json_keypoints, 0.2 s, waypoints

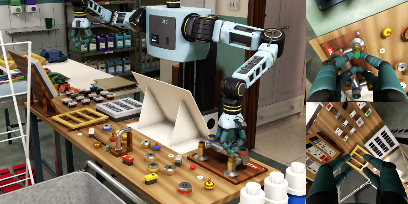R 321 -400 355, 0 0 -100, -71 71 0, 27, tips 19 -22 131, 19 22 131, -19 22 131, -19 -22 131. L 235 556 106, 0 0 -100, 94 -33 0, 10, tips 19 13 130, 19 -13 130, -19 -6 128, -19 6 128. Base. Camera 1190 1426 684, -55 -77 -31, -81 58 -1
{"right": {"points": [321.0, -399.7, 475.2, 337.3, -416.2, 355.1, 303.8, -382.9, 355.3], "thumb": [18.6, -21.7, 131.2], "index": [18.6, 21.7, 131.3], "middle": [-18.6, 21.7, 131.3], "ring": [-18.6, -21.8, 131.3]}, "left": {"points": [234.8, 555.8, 225.5, 248.9, 550.8, 105.5, 220.7, 560.8, 105.6], "thumb": [18.6, 13.0, 129.9], "index": [18.6, -13.1, 130.4], "middle": [-18.6, -5.9, 128.3], "ring": [-18.6, 5.9, 128.1]}, "base": [0.0, 0.0, 0.000]}

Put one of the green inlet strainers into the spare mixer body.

{"right": {"points": [320.8, -399.7, 475.3, 337.1, -416.2, 355.2, 303.6, -382.8, 355.4], "thumb": [18.6, -21.9, 131.3], "index": [18.6, 21.7, 131.4], "middle": [-18.6, 21.7, 131.4], "ring": [-18.6, -21.7, 131.4]}, "left": {"points": [234.8, 556.7, 218.2, 244.2, 553.4, 98.2, 225.4, 560.1, 98.2], "thumb": [18.6, 4.0, 126.9], "index": [18.6, 2.8, 123.5], "middle": [-18.6, 2.5, 124.3], "ring": [-18.6, -2.4, 124.3]}, "base": [-0.1, 0.1, 0.000]}
